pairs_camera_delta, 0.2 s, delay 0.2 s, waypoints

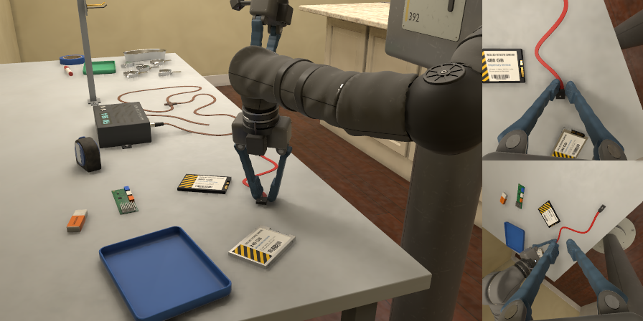R 36 -174 993, -17 98 8, 46 1 89, 18. L 47 60 923, 7 82 57, 95 12 -29, 13. Camera 439, 0 -92 -40

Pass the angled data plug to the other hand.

R: position x=+2 y=+14 z=-17 rotation rx=+0.2 ry=-0.5 rz=-0.3 grip=+1 | L: position x=-14 y=-42 z=-18 rotation rx=+6.7 ry=-9.8 rz=-10.6 grip=-4
